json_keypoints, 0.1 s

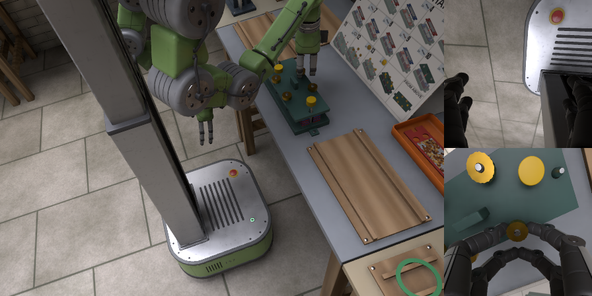R 411 -23 879, 0 0 -100, 44 90 0, 20, tips 18 -19 146, 18 18 146, -18 5 142, -18 -5 142. L 66 215 525, -24 12 -96, -2 -99 -12, 126, tips 18 74 147, 18 -74 147, -18 -74 147, -18 74 147. Base. Camera 21 -769 1601, 7 62 -78, 94 -30 -15
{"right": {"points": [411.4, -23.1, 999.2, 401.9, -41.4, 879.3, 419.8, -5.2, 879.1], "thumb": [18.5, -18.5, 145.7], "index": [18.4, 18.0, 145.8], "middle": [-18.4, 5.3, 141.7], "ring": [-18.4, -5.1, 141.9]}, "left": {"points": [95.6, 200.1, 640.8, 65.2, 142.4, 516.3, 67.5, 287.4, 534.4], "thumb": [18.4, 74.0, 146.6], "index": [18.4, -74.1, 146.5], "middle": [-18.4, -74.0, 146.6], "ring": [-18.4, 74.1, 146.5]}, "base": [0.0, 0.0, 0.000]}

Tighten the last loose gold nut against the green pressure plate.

{"right": {"points": [410.0, -26.4, 999.9, 403.0, -36.9, 879.9, 418.0, -15.8, 879.9], "thumb": [18.5, -0.1, 138.2], "index": [18.4, -9.6, 133.3], "middle": [-18.4, -8.2, 134.7], "ring": [-18.4, 9.4, 133.9]}, "left": {"points": [95.5, 199.7, 640.8, 65.0, 142.3, 516.3, 67.3, 287.2, 534.6]}, "base": [-0.1, 0.1, 0.000]}
